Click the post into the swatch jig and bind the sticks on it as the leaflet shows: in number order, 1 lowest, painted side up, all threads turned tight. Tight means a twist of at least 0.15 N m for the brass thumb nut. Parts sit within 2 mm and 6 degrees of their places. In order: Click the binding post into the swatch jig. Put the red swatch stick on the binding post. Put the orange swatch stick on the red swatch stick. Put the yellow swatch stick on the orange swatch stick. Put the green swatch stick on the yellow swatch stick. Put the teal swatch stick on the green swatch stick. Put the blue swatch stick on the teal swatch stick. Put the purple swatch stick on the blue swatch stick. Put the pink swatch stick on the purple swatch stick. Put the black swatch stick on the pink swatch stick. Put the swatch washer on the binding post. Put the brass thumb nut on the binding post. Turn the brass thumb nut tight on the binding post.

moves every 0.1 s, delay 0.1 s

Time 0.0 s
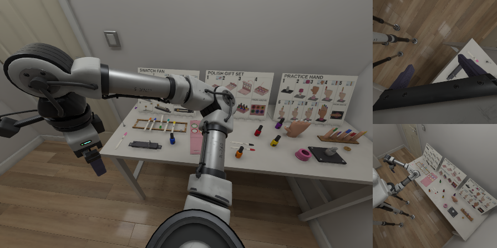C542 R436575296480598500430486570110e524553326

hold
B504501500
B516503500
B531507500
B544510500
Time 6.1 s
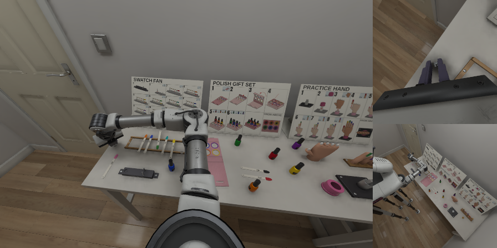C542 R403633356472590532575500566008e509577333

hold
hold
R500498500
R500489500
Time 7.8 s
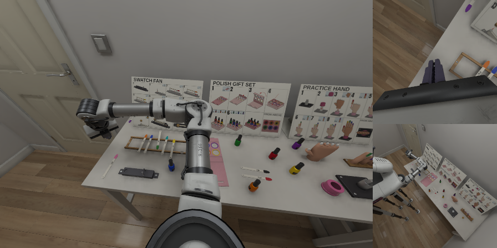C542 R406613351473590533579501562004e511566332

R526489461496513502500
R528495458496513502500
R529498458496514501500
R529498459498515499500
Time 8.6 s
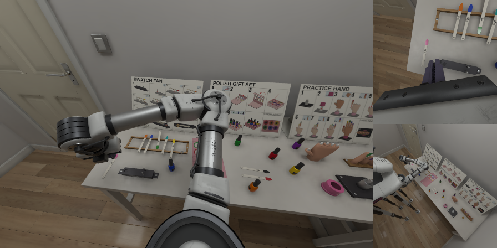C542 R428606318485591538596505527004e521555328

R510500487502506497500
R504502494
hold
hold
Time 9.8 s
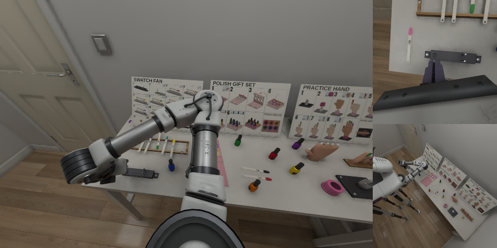C542 R434622311492590542598500518004e517557329

R500504500
R500501500
hold
hold
R499502505
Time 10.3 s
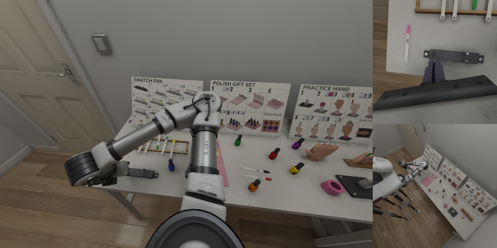C542 R434624311492590542598500518004e516559330

R498503510
R497504514500499500500
R497505514
R498506510
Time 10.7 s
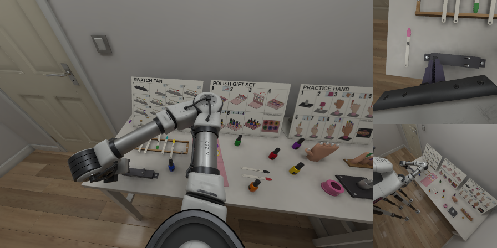C542 R433625314492590542598500519004e518559330

R498506506
R499506503
R500507501
R500506500
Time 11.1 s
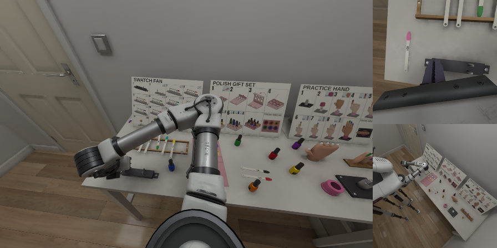C542 R433628318492590542598500519004e518561330

R500504500
R500502500
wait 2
R500504500
R500507500
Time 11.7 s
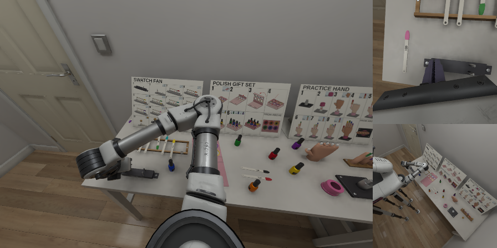C542 R433630318492590542598500519004e518562330

R500509501
R500511501
hold
hold
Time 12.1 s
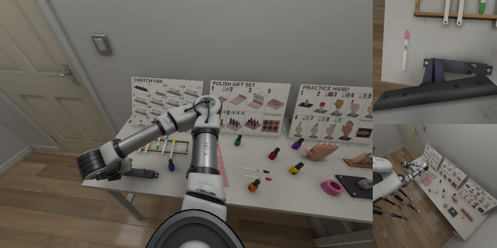C542 R433630318492590543598500519004e518562331

R499505501
R499501501
R499499501
R499497501
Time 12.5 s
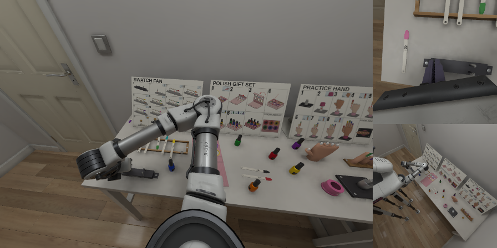C542 R433630317492590542598500519004e518562330

hold
hold
hold
R499498501
R499500501500500500518
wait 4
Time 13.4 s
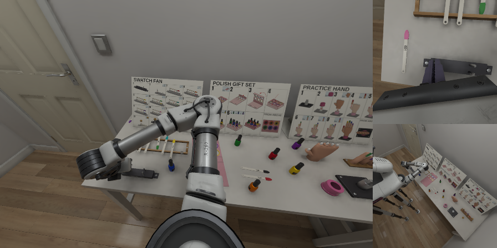C542 R433630318492590542598500519008e518562330

R500500500
hold
hold
R500488500
R501474500
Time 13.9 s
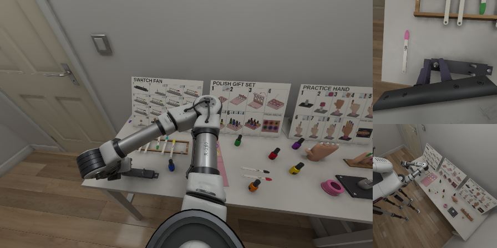C542 R433630318492590542598500519022e518562330

R503462500500499500500
R506455501498498501500
R512454507496495501500
R519458514495492501500e542500488
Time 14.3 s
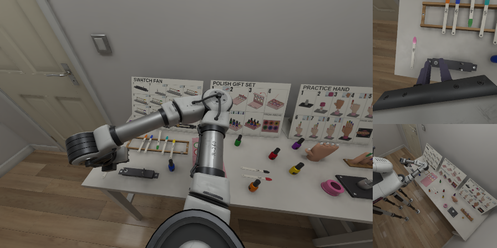C542 R435612318490591540598501522022e523555328

R526467523496489500500e547509486
R532478530497487499504e550514483
R539489532499487497500e548518481
R545496530502488495506
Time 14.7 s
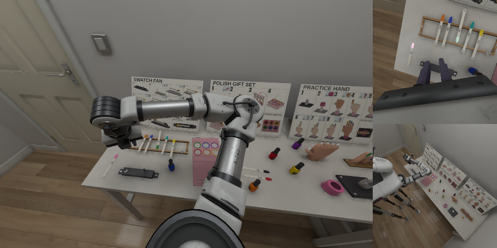C542 R447599328484593533592503538022e542557321

R549499527503489494500
R551500525504490492507
R553500521504490491500
R555500517503491490500
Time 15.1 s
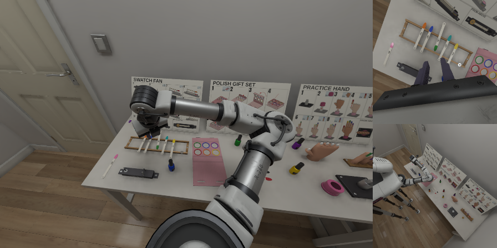C542 R469599340488593535584491553029e561564310

R556500514502492490500
R556500511502492491504
R557500507501492491500e528510463
R558500503501493490500e525509462
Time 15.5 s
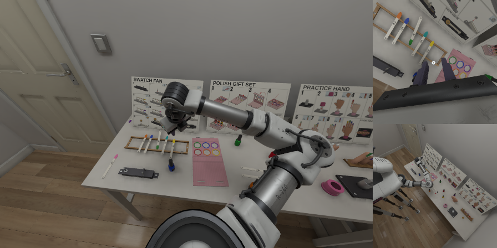C542 R494599345496593536575478563033e576567294

R557500500500493490500e523508461
R557500496499492490503
R557500493499492490500e519496452
R556500489498493491500e516489448
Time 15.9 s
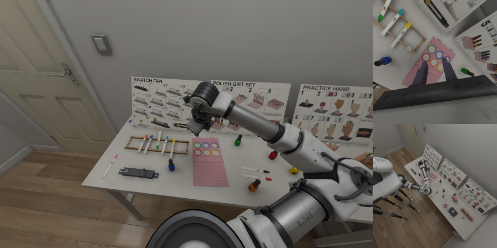C542 R520599344505593536563469571036e586571277

R555500485497493491500e513494449
R554500482497492491500
R552500478496491491500
R549500473495490492500
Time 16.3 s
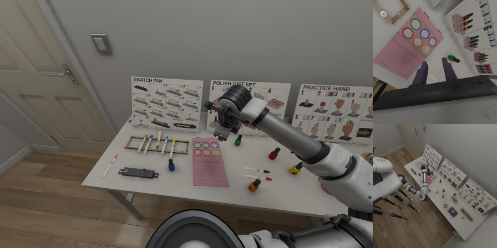C542 R544599336514593533550464579036e592569254

R544501466492490494500e500493447
R538503460489489497500e496490449
R532507457487488501500e493491451
R528514458485488504500e492494458
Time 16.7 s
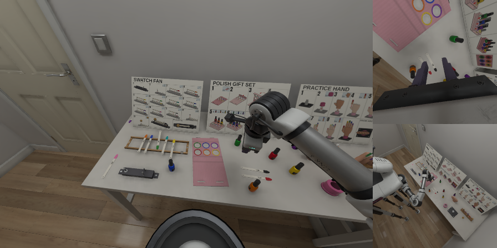C542 R562600320515596523533473590036e592569232

R526524468485489506500e494500473
R525533479486490508500e496500486
R521540489489493507500e499504494
R514541496494496504500e501511500
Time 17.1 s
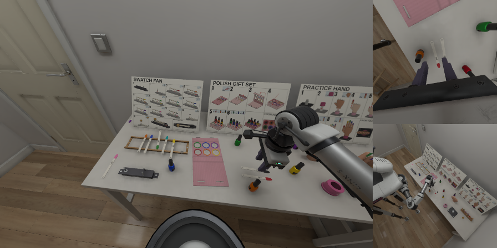C542 R573611308503600504520495598036e589568219

R507534499497498502500e502515501
R502523500
R500512500
R500505500
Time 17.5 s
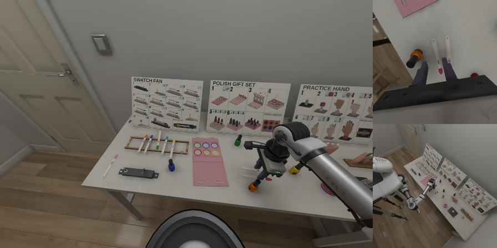C542 R576625307499600500517500599036e590573219

hold
hold
hold
R503506501500500500493
R507512502500501500484
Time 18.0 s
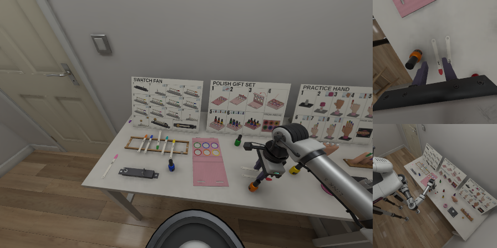C542 R576625307500600500517500599036e590574218

R509517503
R508519502
R505518501
R502514501
